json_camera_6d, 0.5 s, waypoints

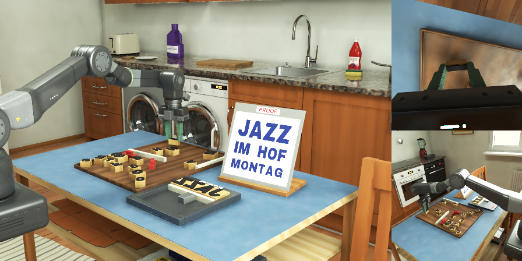R -84 26 1857, 1 97 25, 88 11 -47, 41. Base. Camera 530, -1 -97 -25
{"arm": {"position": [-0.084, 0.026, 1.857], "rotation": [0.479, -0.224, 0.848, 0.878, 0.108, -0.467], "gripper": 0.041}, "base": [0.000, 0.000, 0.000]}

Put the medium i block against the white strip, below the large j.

{"arm": {"position": [-0.077, 0.012, 1.811], "rotation": [0.369, -0.234, 0.899, 0.929, 0.079, -0.361], "gripper": 0.035}, "base": [0.000, 0.000, 0.000]}
